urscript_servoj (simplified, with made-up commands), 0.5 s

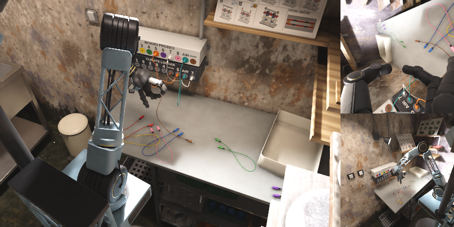R joints -9 29 30 115 -61 83 -20, 600 101 311, 19 -78 -60, 6 62 -78, 24, tips 0 -25 158, 30 125 157, 0 23 160, -30 125 157. Torso joints 595. Base. Camera -249 -486 1239, 59 37 -72, 52 -85 -2
servoj([-0.1487, 0.5030, 0.5245, 2.0050, -1.0580, 1.4522, -0.3463])
rq_move(215)
set_thumb([0.000, -0.025, 0.158])
set_index([0.030, 0.125, 0.157])
set_middle([0.000, 0.023, 0.160])
set_ring([-0.030, 0.125, 0.157])
set_torso([0.595])
set_base([0.000, 0.000, 0.0000])

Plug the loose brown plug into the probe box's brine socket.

servoj([0.1694, 0.4746, 0.4761, 2.0879, -0.7755, 1.1058, -0.1900])
set_index([0.030, 0.125, 0.156])
set_middle([0.000, 0.022, 0.160])
set_ring([-0.030, 0.125, 0.156])
set_base([0.000, 0.000, 0.0003])
